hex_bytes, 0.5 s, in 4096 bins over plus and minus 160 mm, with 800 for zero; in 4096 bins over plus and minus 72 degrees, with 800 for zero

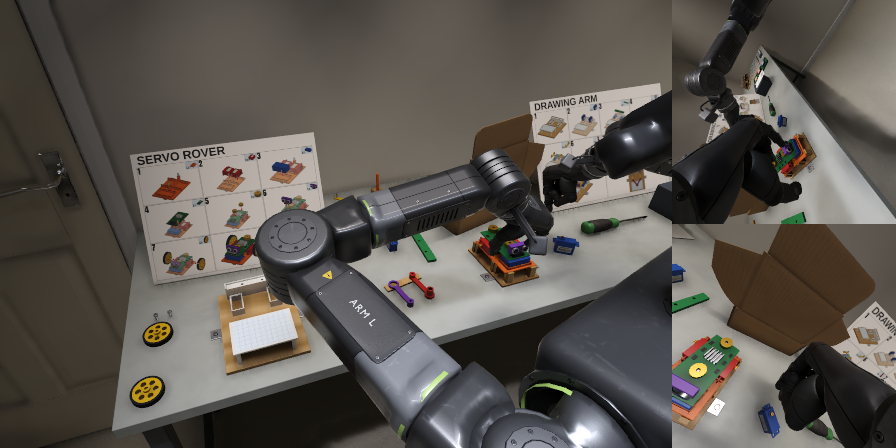R 468 545 817, 0 100 0, -30 0 95, 0, tips 21 44 80, 17 48 125, 6 44 75, -10 40 66, -22 38 59. L 303 493 617, -9 93 35, -96 2 -29, 38, tips 15 -10 124, 15 -83 125, 6 -44 74, -10 -40 66, -21 -39 59. Base. Camera 667, -2 57 82, 100 4 0

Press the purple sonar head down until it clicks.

A4A71B7B080180040BFFF8008008008008008008008008008008008008008008008008008008008008009A8800800800800800800800800800800800800800800800800800800
